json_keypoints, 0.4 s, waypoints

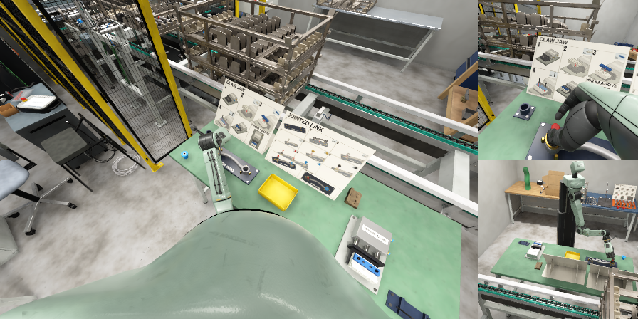R 688 230 979, 27 40 -88, 83 -56 0, 11, tips 20 35 148, 20 78 150, 8 52 84, -13 49 78. Base. Camera 101 10 1674, 57 8 -82, 14 -99 0
{"arm": {"points": [655.8, 181.9, 1083.6, 675.7, 238.4, 978.6, 701.1, 221.3, 978.6], "thumb": [20.3, 35.1, 148.5], "index": [20.4, 77.8, 150.2], "middle": [8.2, 51.7, 83.9], "ring": [-13.3, 49.0, 78.3]}, "base": [0.0, 0.0, 0.000]}

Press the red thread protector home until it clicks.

{"arm": {"points": [656.2, 181.5, 1087.6, 675.7, 238.3, 982.6, 701.1, 221.5, 982.6], "thumb": [19.3, 36.1, 148.5], "index": [20.4, 75.8, 150.3], "middle": [8.2, 52.9, 89.7], "ring": [-13.3, 48.3, 79.3]}}
